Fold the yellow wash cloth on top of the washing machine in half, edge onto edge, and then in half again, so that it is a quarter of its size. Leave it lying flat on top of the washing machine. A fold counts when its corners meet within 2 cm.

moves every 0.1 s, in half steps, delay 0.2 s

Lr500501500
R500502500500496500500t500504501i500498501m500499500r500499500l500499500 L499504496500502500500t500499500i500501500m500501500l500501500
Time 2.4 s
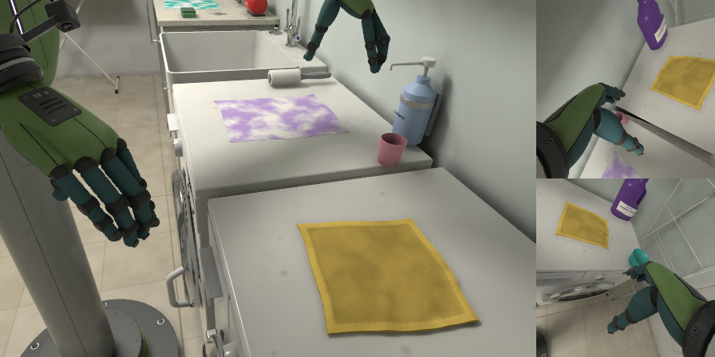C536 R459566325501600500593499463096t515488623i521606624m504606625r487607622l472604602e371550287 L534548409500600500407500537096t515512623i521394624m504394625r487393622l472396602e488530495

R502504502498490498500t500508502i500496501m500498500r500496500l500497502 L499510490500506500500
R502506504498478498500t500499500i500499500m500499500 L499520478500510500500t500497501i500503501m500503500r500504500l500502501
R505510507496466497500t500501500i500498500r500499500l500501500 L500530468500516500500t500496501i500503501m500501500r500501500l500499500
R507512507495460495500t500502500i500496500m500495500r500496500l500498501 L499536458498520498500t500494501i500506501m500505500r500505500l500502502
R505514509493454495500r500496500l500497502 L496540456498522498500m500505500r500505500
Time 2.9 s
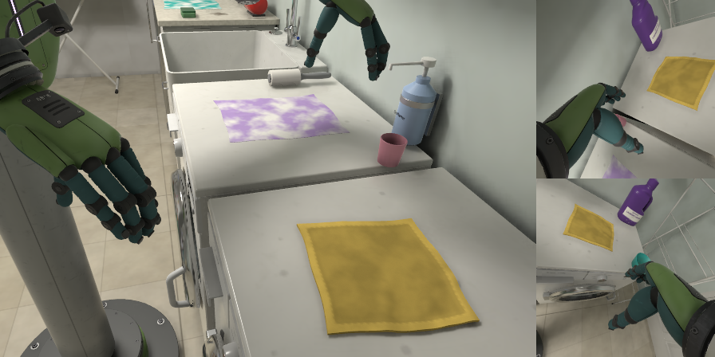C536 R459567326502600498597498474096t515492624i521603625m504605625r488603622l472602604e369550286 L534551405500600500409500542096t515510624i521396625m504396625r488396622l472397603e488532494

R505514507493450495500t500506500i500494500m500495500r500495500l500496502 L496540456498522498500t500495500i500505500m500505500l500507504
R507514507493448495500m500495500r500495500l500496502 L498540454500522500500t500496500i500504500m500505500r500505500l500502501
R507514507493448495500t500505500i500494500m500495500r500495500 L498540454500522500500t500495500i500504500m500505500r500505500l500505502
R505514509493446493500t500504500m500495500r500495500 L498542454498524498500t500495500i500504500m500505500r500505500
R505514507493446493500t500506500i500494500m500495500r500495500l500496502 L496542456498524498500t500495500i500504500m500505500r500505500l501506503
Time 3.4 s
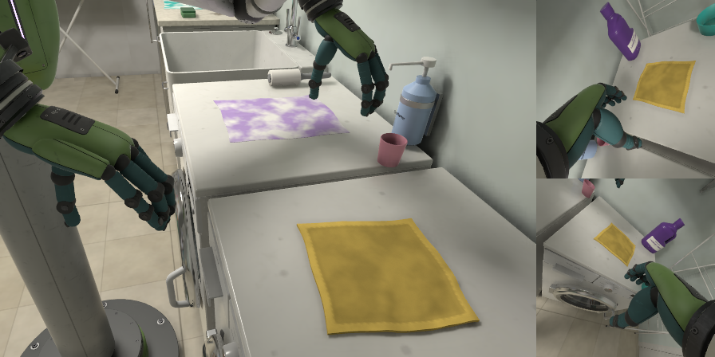C536 R461571328508599494598493519083t515498624i521595625m504598625r488597622l472597606e364551285 L534562393501600499420501560083t515502624i521405626m504403625r488403622l472402605e490542487

R505514507493446495500t500505500m500495500r500495500 L496540456498524500500t500495500i500504500m500505500r500505500l501506503
R507514507493446495500t500505500i500494500m500495500r500495500l500496502 L498540456498522500500t500495500i500504500m500505500r500505500l500507502
R507514509493446495500t500505500m500495500r500495500l501496501 L498540456498522498500t500495500i500504500m500505500r500505500l500506501
R505514507493446495500t500505500i500494500m500495500r500495500l501496501 L496540454500524498500t500496500i500504500m500505500r500505500l500504500
R505514507493446493500t500505500i500495500m500495500r500495500l500495500 L498540456500522498500t500496500i500504500m500505500r500505500l500500499
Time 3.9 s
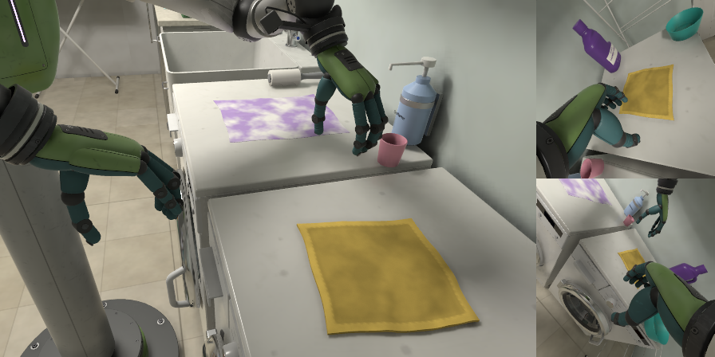C536 R463575330517598493576492564068t515505624i521587625m504590625r488589622l472592608e363550284 L533573381501600498435502576069t515494624i521411626m504411625r488411622l473413610e491550479

R507514507493448493500t500504500i500495500m500495500r500495500l499494499 L498540456498522498500t500496500i500504500m500505500r500505500l499503499
R507514507493448495500t500504500i500495500m500495500r500495500l499496499 L496540456498522500500t500495500i500505500m500505500r500505500l499503498
R507514507493450495500t500504500i500495500m500495500r500495500l499496498 L498540456498522500500i500509500m500505500r500505500l499504498
R507514507493452495500t500504500i500495500m500495500r500495500l500499499 L498540454498522498500t500496500i500505500m500505500r500505500l500499499
R509516511494460497500t500504500i500495500m500495500r500495500l500496500e534494512 L496538456500518498500t500496500i500505500m500505500r500505500l500503500
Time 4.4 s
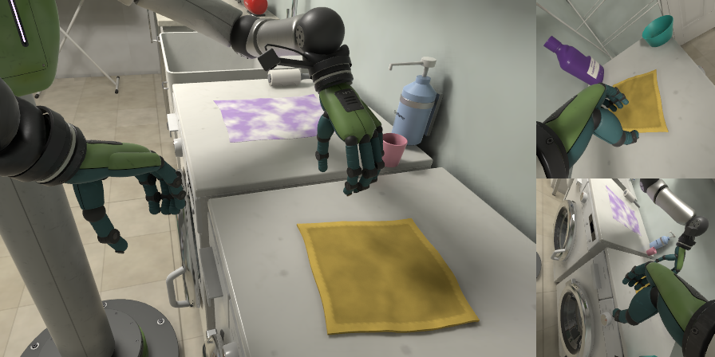C536 R465579332524597497536494593053t515512624i521579625m504582625r488581622l473580610e369551286 L532584369501600497453503588055t515488624i521418626m504418625r488419622l473421610e491557470

R514520516496470497500t500504500m500495500r500495500 L496536456500514500500t500496500i500505500m500505500r500505500
R516518516498482498500t500504500m500495500 L499528464498508500500t500496500m500505500l500504500
R514516516498490500500t500501500i500501500m500499500 L499518474t500496500
R509510511t500509499i500495500m500498500 L500510486t500495500i500503500m500501500
Rt500502500i500500501 Lt500488498i500506499m500503499
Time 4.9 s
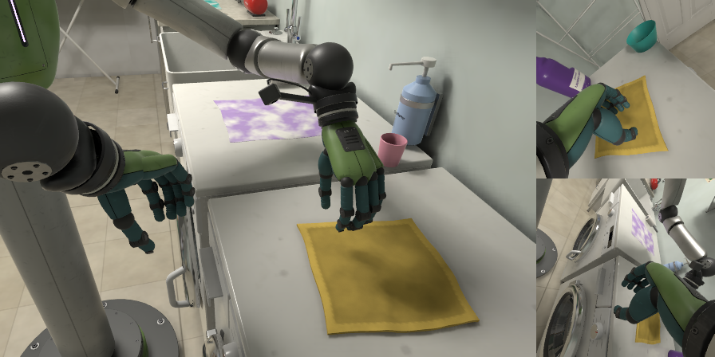C536 R469583336527596500508498600041t515518624i521573625m504575625r488574622l472576609e377551290 L532593358501600496465504593041t515482624i521427626m504426625r488426622l473424609e491563460

Rt500506499i500497499m500497499 Lt500498500i500501500m500501500
Rt500498500i500502500m500499500 Lt500502500i500497500m500499500
Lm500498501
Rt500497501 L500516498m500499500
L502542498
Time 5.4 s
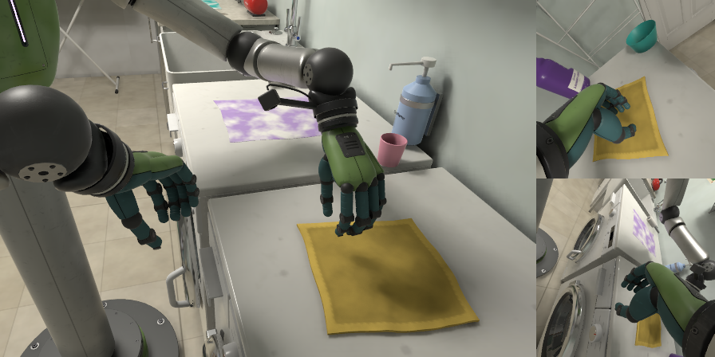C536 R470584337527596500507498600034t515522624i521572625m504573625r488574622l472576609e379551291 L532594357501600496464504593035t515477624i521428625m504427625r488426622l473424609e491564458

L502560498
L502566500502500498500
L500554498
L500540498
L500524500
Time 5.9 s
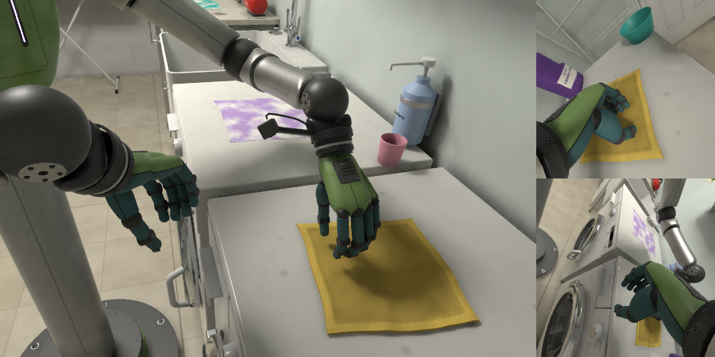C536 R470584337527596500507498600038t515520625i521573625m504573625r488574622l472576609e379551291 L532607356502600496464504593037t515479624i521427625m504427625r488426622l473424609e489567458

L500514502
L494512503
L487508506t499500501
L473506509
L457506512
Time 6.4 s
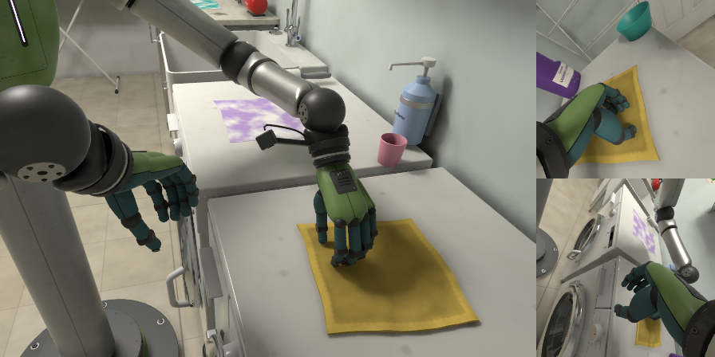C536 R470584337527596500507498600038t515520625i521573625m504573625r488574622l472576609e379551291 L532610356502600496464504593037t514478624i521427625m504427625r488426622l473424609e488569457

L441506516t502503501
L432506517
L432506519t503504500
L440506516t503505500
L453506512
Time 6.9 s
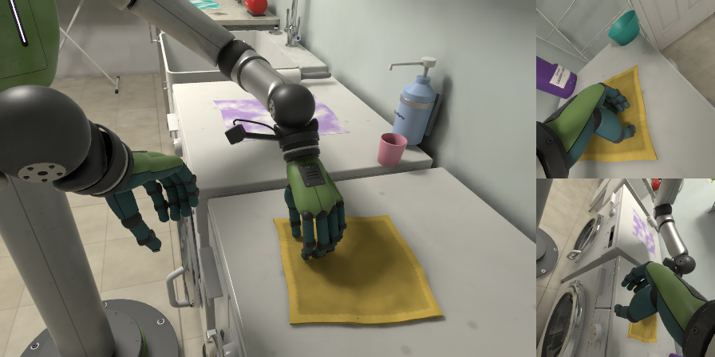C536 R470584337527596500507498600038t515520625i521573625m504573625r488574622l472576609e379551291 L519609360503600496464504593036t513477624i521427625m504427625r488426622l473424609e485570464

L467506510
L481506507
L490506503500500502500t503503501
hold
Lt503503501
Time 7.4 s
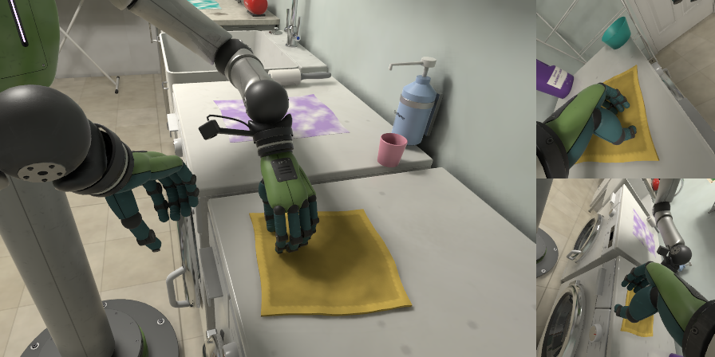C536 R470584337527596500507498600038t515520625i521573625m504573625r488574622l472576609e379551291 L510610362503600496464504593038t514479624i521427625m504427625r488426622l473424609e483571469

hold
R507502505 L498500502
R516504516 L498492502
R530506532500498500500 L504478503498502500500
R543510549500496498500 L513462504498504500500t500501500
R554512562500496498500 L532456512500508500500t498498500
R559514567500496500500 L555460523502512502500
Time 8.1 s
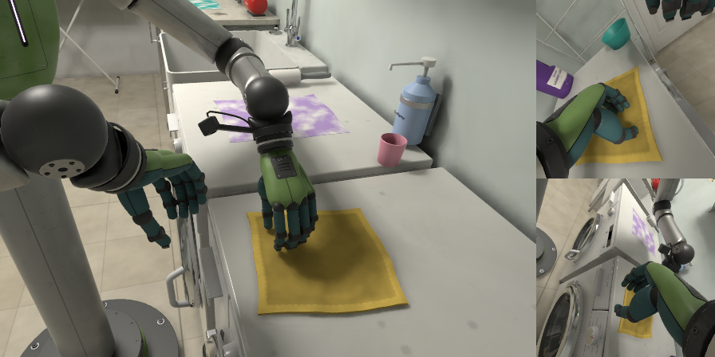C536 R473585340527596500507498600038t515520625i521573625m504573625r488574622l472576609e383552294 L510608362502600496465504594040t517482625i521427625m504427625r488426622l473424609e483570470

R561514569500494500500e567492554 L577464533502516502500
R561514567500494500500 L587468537500518500500
R561512567500496498500e564478556 L592472541500520500500
R559512567500496498500e561460553 L592474541502520502500
R552516558e555454549 L583480536502516502500
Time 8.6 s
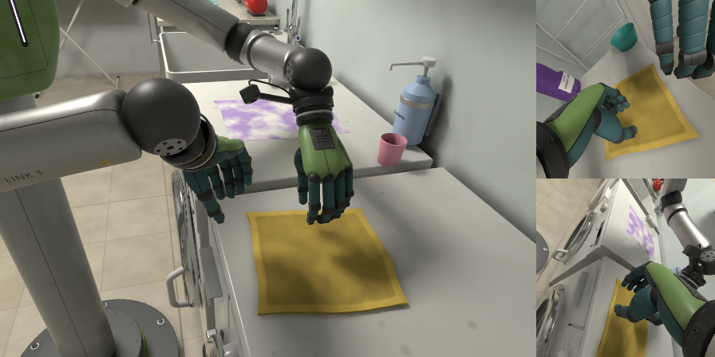C536 R489588357527596501502498600038t515520625i521573625m504573625r488574622l472576609e400551307 L525597369501600497477503597038t515480625i521427625m504427625r488426622l473424609e489561471

R545518549500498500500e547462549 L571492531502512500500
R533516534e533476540 L551504522500508500500
R521512522e519486526 L532510514
R509508509e507494511 L515508506
Re502498502 L504504503502500498500
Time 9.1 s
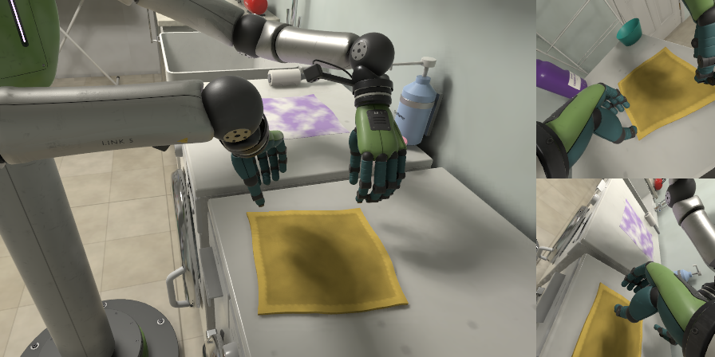C536 R502593372527596502499498600038t515520625i521573625m504573625r488574622l472576609e414541321 L546593378499600498490502599038t515480625i521427625m504427625r488426622l473424609e493556467

R500500502 L500500500
hold
hold
R496516499 L498516498
R492540499502498498500 L496540499500498500500
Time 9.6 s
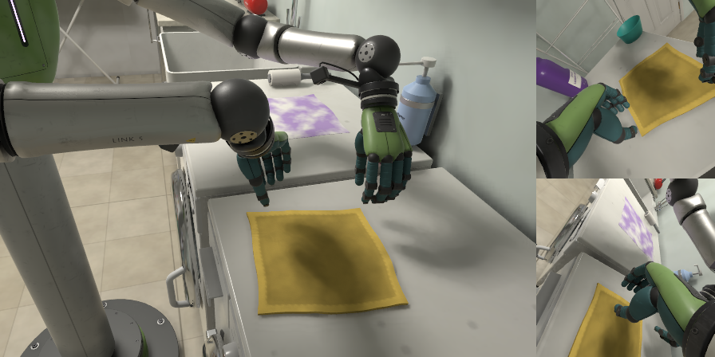C536 R503594373527596502499498600038t515520625i521573625m504573625r488574622l472576609e415540322 L548594379500600498491502600038t515480625i521427625m504427625r488426622l473424609e493556466

R490558499 L494556499
R492560499 L496558499500500498500
R494546499 L498550500
R496532499 L498538500
R500522500 L498524500
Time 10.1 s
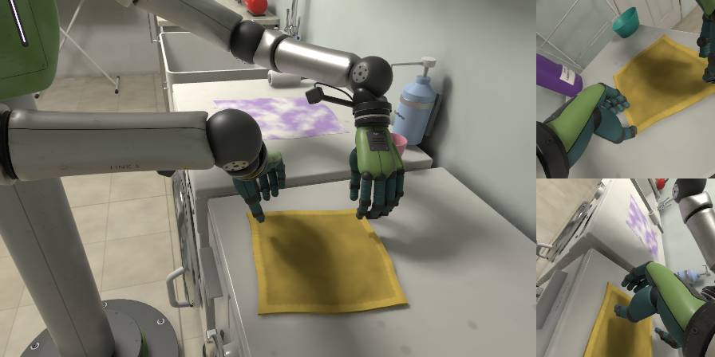C536 R502604373528596503498497600038t515520625i521573625m504573625r488574622l472576609e413547323 L547605378500600498490502599038t515480625i521427625m504427625r488426622l473424609e491560466

R502514500 L500514500
R502508502 L500512500t500499499
R502506500
R502506500 L500510500
hold
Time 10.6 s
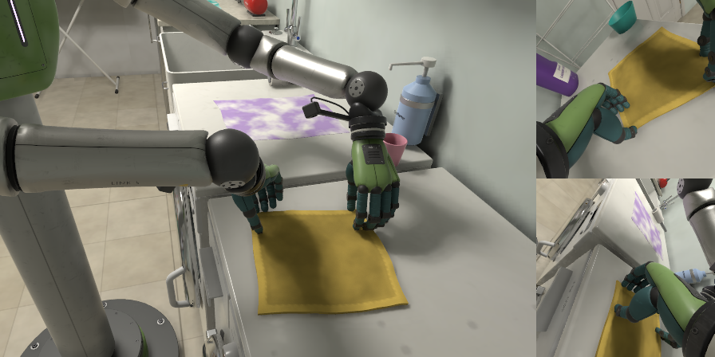C536 R501609373528596503498498600037t515520625i521573625m504573625r488574622l472576609e413550325 L547609378501600498490502599038t515480625i521427625m504427625r488426622l473424609e490562465

Lm499499501
hold
Rt500501500r500499500 Li501500500
Rt500506500i500495500m500495500r500495500l500496500 Lt500496500i500505500m500504500r500505500l500505500
R501506496 L500510498m500505500
R501506494i500495500m500495500r500495500l500496500 L499508496r500505500
R501506494t501505500i500495500m500495500r500495500l500495500 L499508496t500497500i500505500m500504500r500505500l500505500
R501508494t500505500i500495500m500495500r500495500l500495500 L499510496t500497500i500505500m500504500r500505500l500505500
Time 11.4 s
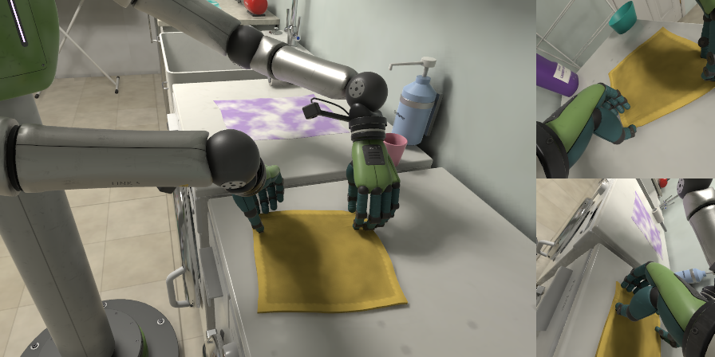C536 R502609373529596503498498600029t514525625i521569625m504569625r488569622l472573609e413550325 L547610377501600497490503599032t515477624i521431625m504431625r488430622l473429609e490562465

R499508494t500505500i500494500m500495500r500495500l500495500 L501510496i500505500m500504500r500505500l500505500
R499506492t500505500i501494500m500495500r500495500l500494500 L501510496t500497500i500505500m500504500r500505500l500505500
R501508492t501505500i501494500m500495500r500495500l500494500 L499508496t500496500i500505500m500504500r500505500l500505500
R501508492t501505500i500494500m500495500r500495500l500494500 L499508496i500505500m500504501r500505500l500505500
R499508492t501505500i500494500m500495500r500495500l500494500 L499510496t500496501i500505500m500504501r500505500l500505500
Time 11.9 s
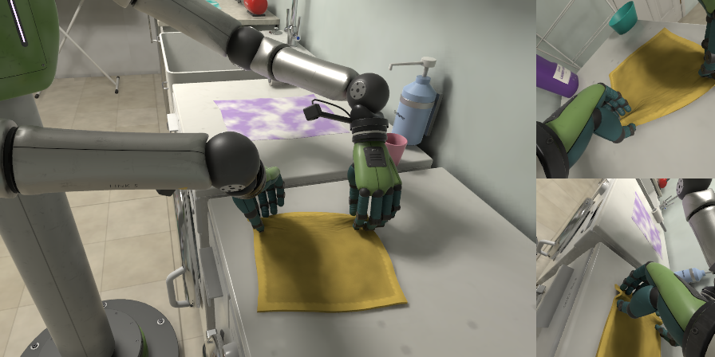C536 R502609371529596503498497600016t514531625i521563626m504561625r488562622l472565609e412550325 L547610376501600497490503599022t515474624i521437625m504437625r488438622l472436609e491562464

R499508492t501505500i500493500m500495500r500495500l500494500 L499510496t500496500i500505500m500504500r500505500l500505500
R501508492t501505500i500493500m500495500r500495500l500494500 L499510496t500495500i500505500m500505500r500505500l500506500
R501510490t500506500i500492499m500495500r500495500l500494500 L499510496t500494500i500506500m500505500r500505500l500506500
R499510490t500507500i500498499m500494500r500495500l501494500 L499510496t500495500i500506500m500504500r500505500l500506500
R499508492t500509499m500494499r500494500l501495500 L500510498t500495500i500506499m500504500r500505500l500506500
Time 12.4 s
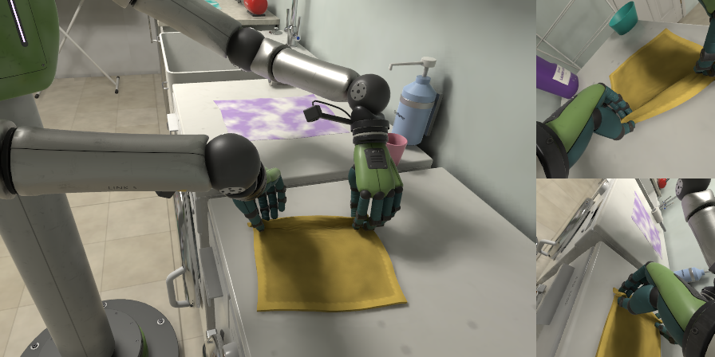C536 R502609370529596503498497600004t515536625i521556627m504554626r488554622l472555610e412550324 L547609374501600497490503599009t515469624i521444626m504444625r488445622l472444609e491563462

Rt501507498i500494498m500497498 Lt500494500i500506499m500505501r500505500
Rt502513496i500489497m500496497 Li500504499m500505500
R499510496t502518493i499486496m500494496 L500510502t500497499i500502500m500506500
Rt502521492i499486495m501493496 L500510502t500490497i500505498m500503498
Rm501493497 Lt501483495i499509497m501504498
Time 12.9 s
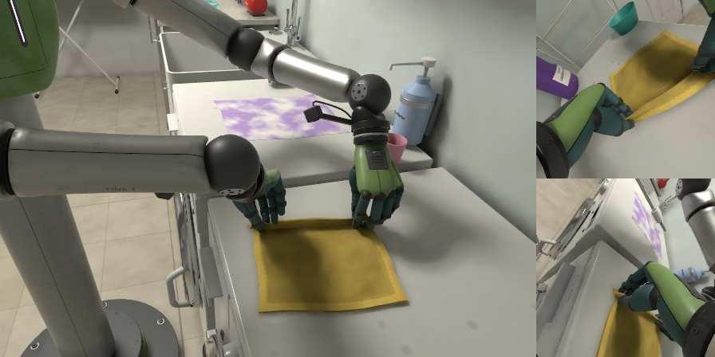C536 R502609369529596503498497600001t514537626i521555627m504553626r488548622l473549610e412550324 L547609374501600497490503599003t515467626i521448626m504449626r488452622l472451609e491563462

Lt501477493i499511496m501504497
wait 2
R499504494 L500502498
R501494490 L499494496502500502500
R502476482500500500500 L502476486504500501500
R505458473502500498500 L505456475506500501500
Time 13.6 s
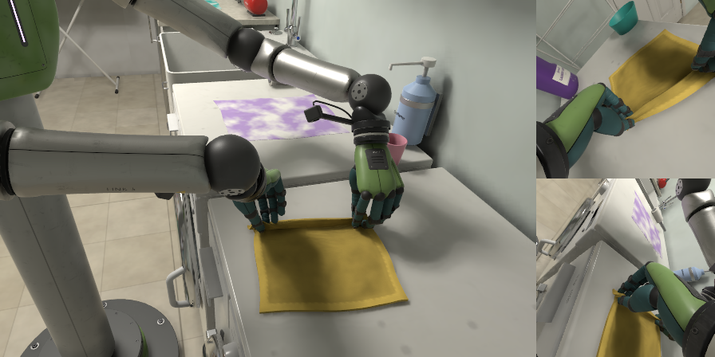C536 R502609369529596503498497600001t514537626i522554626m504553626r488547622l473549610e412550324 L547609374501600498490502599001t516466626i521449626m504450625r488453622l472451609e491563461

R507450461505500495500 L507448459506500503500
R510454448509500493500e492474467 L510452448508500503500
R508464449509502493500e492472469 L507462447508500501500
R507476459505502495500 L505476459508500499500
R503486477504500498500 L503488477
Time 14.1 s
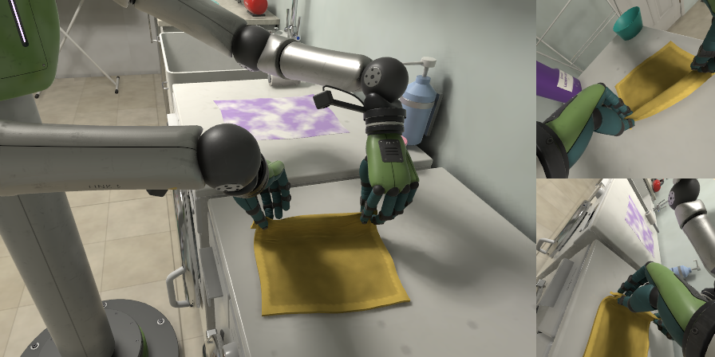C536 R503599361532595507498494600001t515538626i522554626m504553626r488547622l473549610e411545318 L548599366498600504490496599001t516466626i521449626m504450625r488453622l472451609e495559452

hold
R500500498
hold
hold
R501502494502500498500 L501500494502500500500
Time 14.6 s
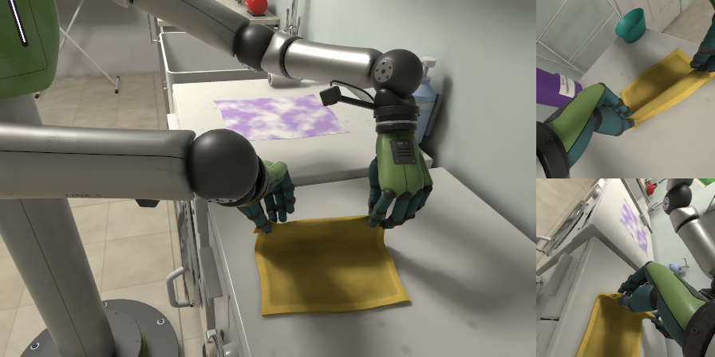C536 R504596355534594509499490600001t515538626i522554627m504553626r488547622l473549610e410543315 L549596360499600507490493599001t516466626i521449626m504450625r488453622l472451609e497557445

R504502483505500495500 L504502483504500501500
R506508467509502493500e491506491 L506508469506500501500
R506514453511502491500e491508491 L509514457510500501500
R507522447513502488500e494512499 L508520451512500500500
R508528451511502491500 L508526453510500501500
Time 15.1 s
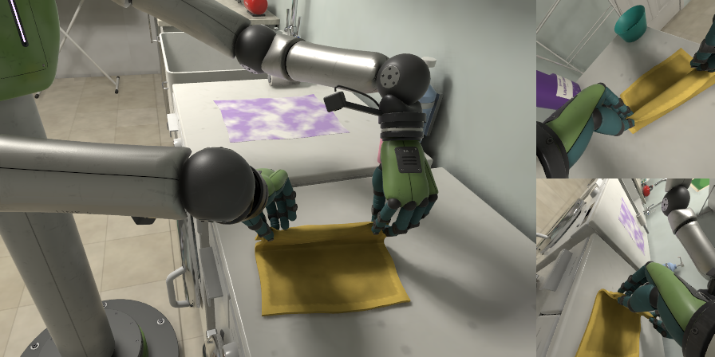C536 R505597350538592513499486599001t514538626i522554627m504553627r488547622l473549610e409544314 L550597356498599511490489599001t516466626i521449626m504450625r488453622l472451609e497556440

R507532461507502493500 L507530463508500501500
R507532473505502495500 L506532471506500499500
R504528481 L504526481
R503520490502500498500 L503518490
R501510494t502518494i498489496m500495497r500501500l499501500 L501510494500500500500t501481493i499508496m500503498r500499500l500498500
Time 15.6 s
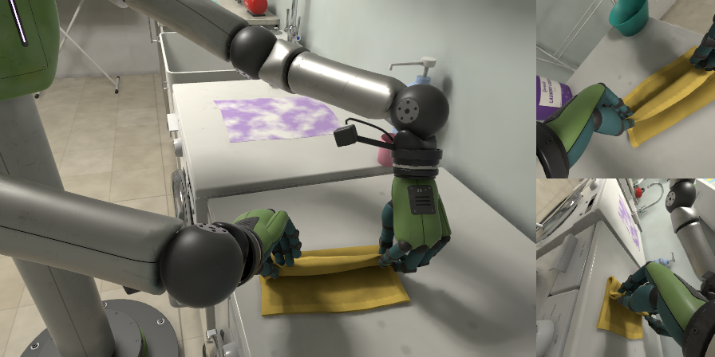C536 R507604339544587520499478598001t514538625i522554627m504553627r488547622l473549610e409548318 L552604346497598519490481598001t516466626i521450626m504450625r488453622l472451609e496553422

Rt501508497i499497498m500501498r499507500l499505500 Lt500490496i500498500m500497499r499493500l499493500
Rt501497499i499505499m500507499r500509500l499512500 Lt500500498i500492500m500490500r500490500l500487500
R500500500t501494499i500510500m500508499r500512500l500513500 Lt499503499i500491499m500490500r500487500l500487500
Rt501493499i500507498m500507499 Lt499505500i499491499m500491500r500492500l501493500
Ri500504499m500503500r500506500 Li500495499m500496500r500495500l501496500
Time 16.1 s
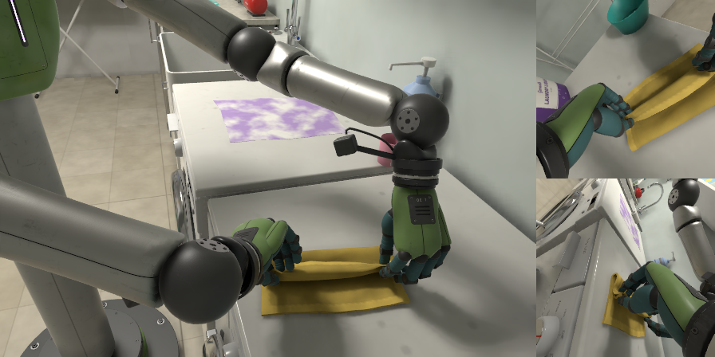C536 R507606338545587521499478597005t514537625i521557626m504557625r487554622l472557610e411548320 L552606344497598519490481598005t516464624i521444626m504444625r487445622l472442609e495553420

Rt500498500i500500499 Lt500501500i500499500
Rt500499500m500501500r500502500l500502500 Lt500501500i500500501r500498500l500498500
R500496498i500500501 L502496498
R501492496t500499500i500501500r500502500l500502500 L501492496i500499500m500499500l500499500
R503482492t500497500i500503500m500503500r500504500l501503500 L501484492t500504500i500497499m500497500r500496500l500496500
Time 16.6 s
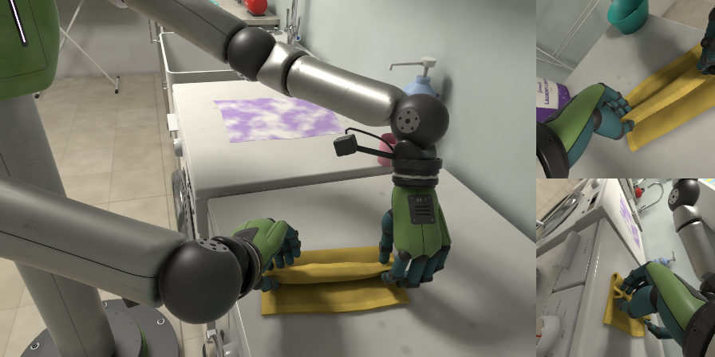C536 R507606338545587520499478597016t515531624i521562625m504562625r487562622l472564610e410548320 L552606344497598519490481598016t515468624i521438626m504438625r487438622l473436609e495553420

R503474490t500499500i500501500m500501500r500502500l501501500 L501474490t500501500i500499499m500499500r500499500l500499500
R500468488496500501500t500494500i500506500m500505500r500505500l500505500 L501468490496500501500t500506500i500495500m500495500r500494500l500495500
R501468492492500499500t500498500i500502500m500501500r500501500l500501500 L501466492492500499500t500502500i500498500m500498500r500498500l500499500
R501466496486500498500t500494500i500506500m500506500r500506500l500506500 L502464498488500498500t500506500i500494500m500494500r500494500l500494500
R500466500484500498500t500499500i500502500m500502500r500502500l500502500 L500466500484500498500t500502500i500498500m500498500r500498500l500498500
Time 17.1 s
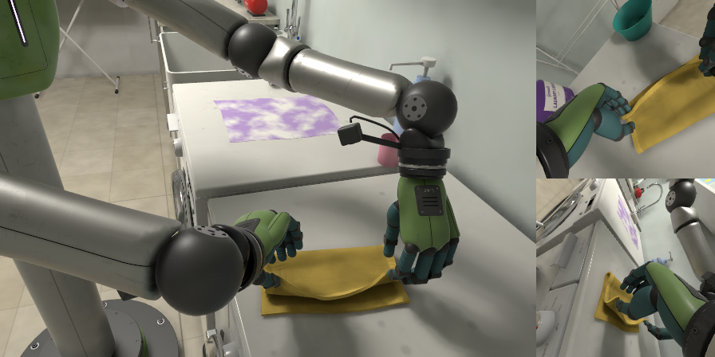C536 R508600336545587519499480598024t515527624i521566625m504566625r487567622l473569610e410546318 L552600342497599517490483598024t515472624i521434625m504434625r487433622l472432609e496550418

R498472500486500498500t500494500i500505500m500506500r500506500l500506500 L500474502486500498500t500506500i500494500m500494500r500495500l500494500
R500480502490500499500 L500482502490500499500
R500490502r500503500 L500488500494500499500r500497500
R500496500498500500500
L500500500
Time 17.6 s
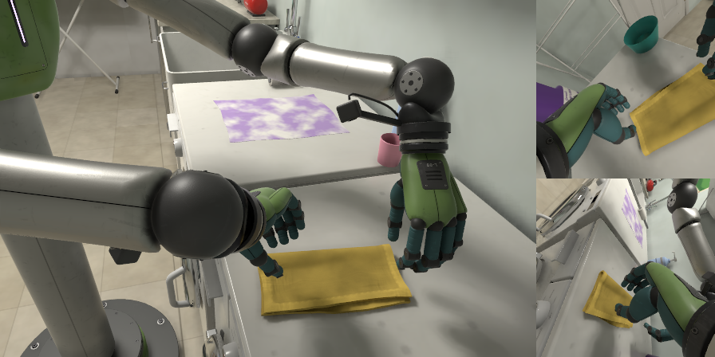C536 R508593336546588508499491600036t515521624i521572625m504573625r487573622l472575610e407542311 L552593342499600505490495599036t515479624i521427625m504427625r487427622l472425610e497552425

hold
hold
R492500497e490496485 L496500501500496500500
R477498491 L490500499498490500500
R453494480 L480500499498480498500
R430494471 L469498498498468496500
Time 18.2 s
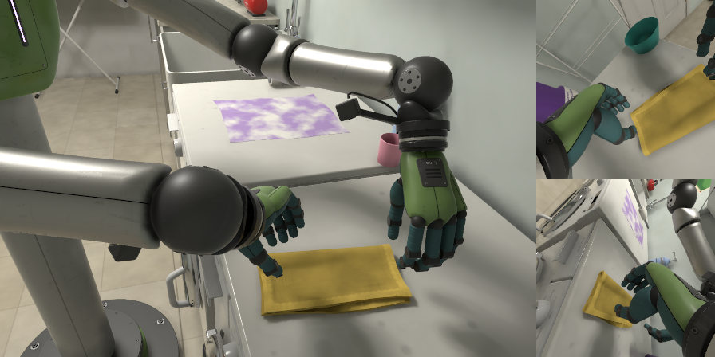C536 R507593335546588508499492600037t515520624i521573625m504573625r487574622l472575610e406541309 L552593342499600505489495599038t515479624i521427625m504427625r487427622l472425610e497553426

R413490463e413502422 L459496497496458497500
R406490462e408496427 L457496497496454497500
R402490460e405496436 L457496497496452497500e492520531
R402490460i500501500l500501500e404496446 L457496497498450496500r500499500l500499500e490518519
R408490461e410494455 L457498497498450496500e489520505
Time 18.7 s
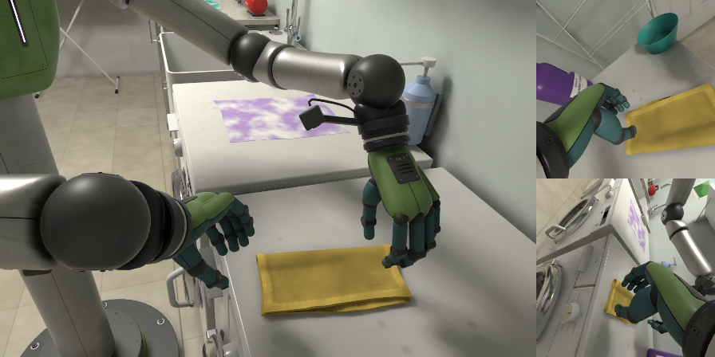C536 R488590328546588507499492600037t515520624i521573625m504573625r487574622l472575610e387542292 L544592341501600502459499591038t515479624i521427625m504427625r487427622l472425610e495559436

R415490465t500499500i500501500m500501500r500501500 L457498497498448496500
R434492474t500497500i500503500m500503500r500503500l500503500 L457498495495448495500
R458496483t500499500i500501500m500501500r500501500l500501500 L457496495495448495500
R481498492t500494500i500505500m500505500r500505500l500505500 L459496497498448496500
R494500497t500499500i500501500m500501500r500501500l500501500 L457498497498448496500t500501500i500499500m500499500
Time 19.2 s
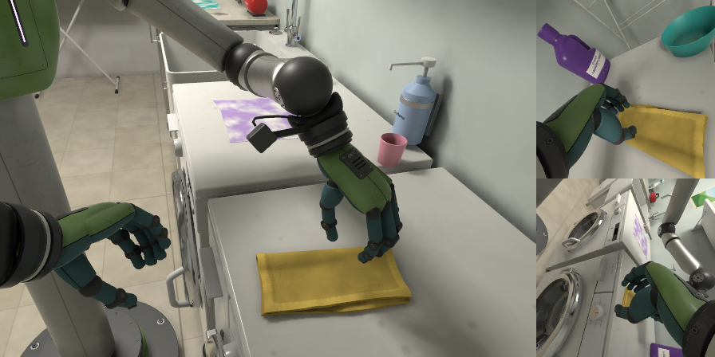C536 R464588318547588507499492600040t515519624i521574625m504574625r487575622l472577610e363540281 L532591340506600500422505562038t515480624i521427625m504427625r487426622l472424610e492565437

Rt500494500i500506500m500506500r500506500l500506499 L455498496498450496500
Rt501500500i500502500m500502500r500502500l500503500 L459498497498452496500
Rt501494500i500506500m500506500r500506500l500505500 L457498495498450496500
Rt500497500i500502500m500503500r500503500l500504500 L457498495498454496500
Rt500494500i500505500m500505500r500505500l500504500 L457502495499460496500e478508456
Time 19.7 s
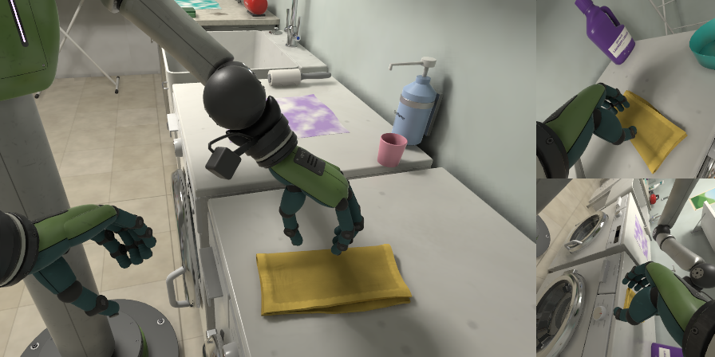C536 R462588317546588508499492600050t515514624i521580625m504580625r487580622l472583609e361541280 L521590340510599500402510519040t515480624i521426625m504426625r487426622l472424610e485572427

Ri500502500l500505499 L457510497500470498500
Rt500495500i500505500m500504500r500504500 L463512497500482498500
Rt500493500i500506500m500506500r500506500l501503499 L471514498500492500500
Ri500506500 L484510498
hold
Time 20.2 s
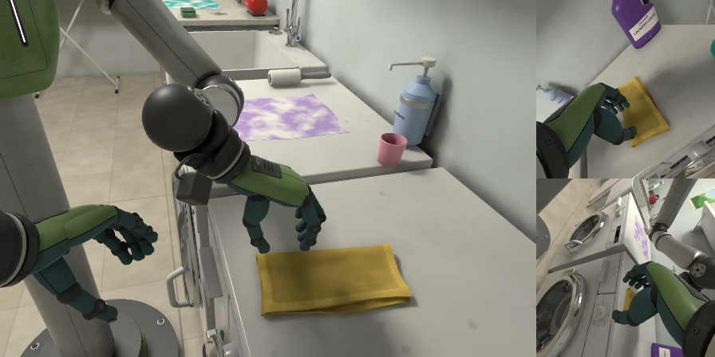C536 R462588317546588508499492600062t515508624i521585625m504585625r487586622l472590609e361540280 L510591339513599501402514487040t515480624i521426625m504426625r487426622l472424610e479575417

Rt500499500l500501500
hold
Rl500501500
L502516502
L502540504502498498500
L501558506
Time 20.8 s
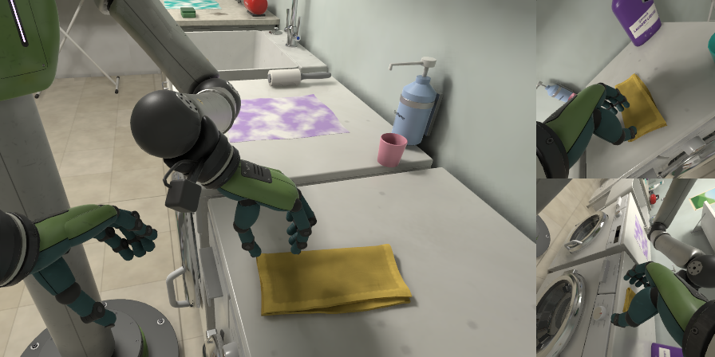C536 R462588317546588508499492600073t515503624i521591625m504590625r487591622l473592608e361540280 L508593339513599501402513486040t515480624i521426625m504426625r487426622l472424610e478576416

L501560504
L501552504
L500538502
L500526500
L500514500
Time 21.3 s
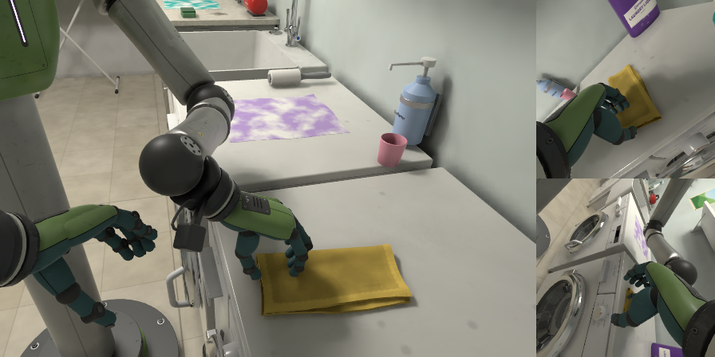C536 R462588317546588508499492600073t515503624i521591625m504590625r487591622l473593608e361540280 L509607340514599503402514485040t515480624i521426625m504426625r487426622l472424610e475580419

L500510500
L502510500
hold
Lt502500500
Lt502500501
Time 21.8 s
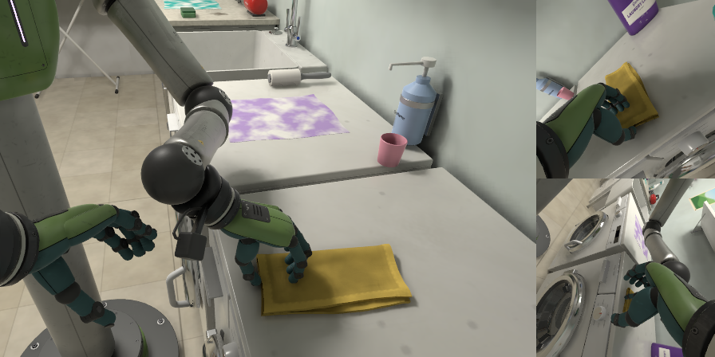C536 R462588317546588508499492600073t515503624i521591625m504590625r487591622l473593608e361540280 L509609340514599502402514485040t514480624i521426625m504426625r487426622l472424610e474581420

hold
Lt502497500i500501500m500501500r500505500l500504500
Lt502491499i500504500m500502500l500505500
L504508503t502485497i500507499m500504499
L506508503t502485497i500507499m500504499r500502500
L506504503t501489498i500507499m500505500r500503500l500503500
L506502501500500500500t501494499i500506499m500504500r500503500l500504500
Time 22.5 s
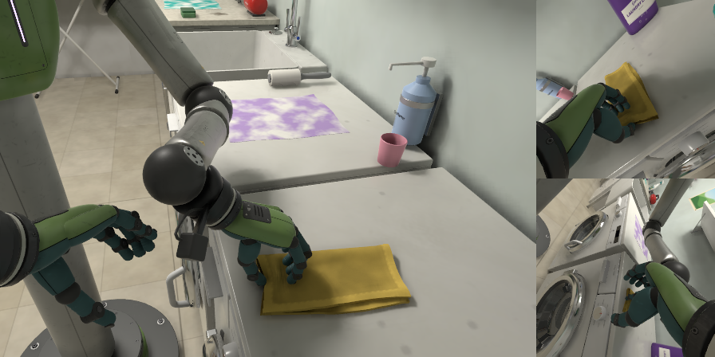C536 R462588317546588508499492600073t515503624i521591625m504590625r487591622l473593608e361540280 L509610340514599502402514485026t515470623i521431625m504429624r487431622l472429610e474581420

L506506501t500495499i500505499m500504500r500504500l500504500
L506506501t500496499i500505499m500504499r500504500l500504500
L506506501t500496499m500503500r500503500l500503500
L506506501i500504500r500502500l500503500
L506506501t500496499m500502500r500502500
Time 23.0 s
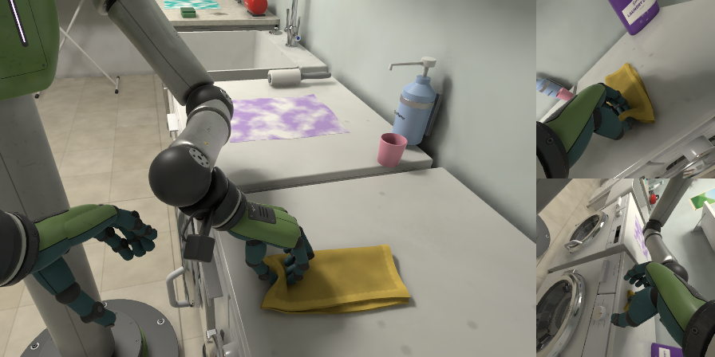C536 R462588317546588508499492600073t515503624i521591625m504590625r487591622l473593608e361540280 L511610340514599502402515485011t516462621i521437623m504435623r487436622l472434610e474581420

L506506501i500503500l500502500
L506506501t500495499i500503500m500502501r500502500
L506506503t500494499l500502500
L506506503i500504499
L506508501t500493498m500502500r500501500l501502500
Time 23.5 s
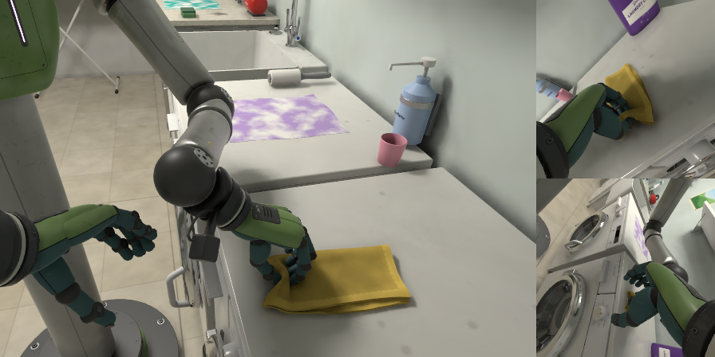C536 R462588317546588508499492600073t515503624i521591625m504590625r487591622l473593608e361540280 L512610340515599502402515485008t516462621i521440624m504439624r487440621l472437610e475581421

Li499505499r500502500l501502500
hold
L500506502t501493498
Lt501492498i500505499m500502500l500501500
hold
Li500506499r500501500
Lt501491497i500507498m500503500l500501500
Lr500502500
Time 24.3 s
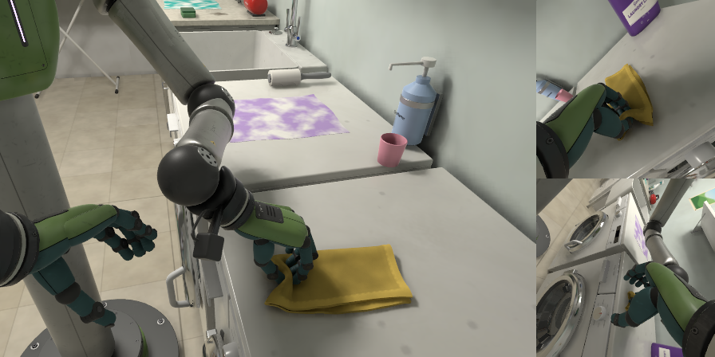C536 R462588317546588508499492600073t515503624i521591625m504590625r487591622l473593608e361540280 L513610341515599502402515486006t516461622i521440625m504440624r487443621l473441610e475581421

L502502502l500502500
L504496501m500503499
L508482501501500504500t500490497
L512464502501500506500
L522454501499500506500i500507498
L533454504499500508500r500501500
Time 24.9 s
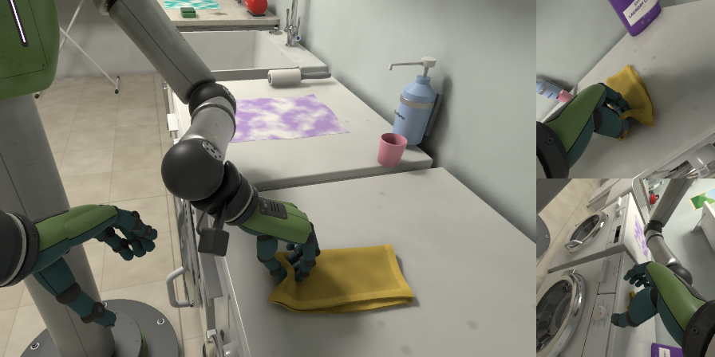C536 R462588317546588508499492600073t515503624i521591625m504590625r487591622l473593608e361540280 L514607341513599502402513486006t516461623i521440625m504441625r488444621l473443610e476580421

L543458507499500510500i499508498m500504499l500501500
L551462508498500512500
L547472506497500510500t501489496
L535482504499500508500i500508497r500501500
L520490501m501504499l500501500
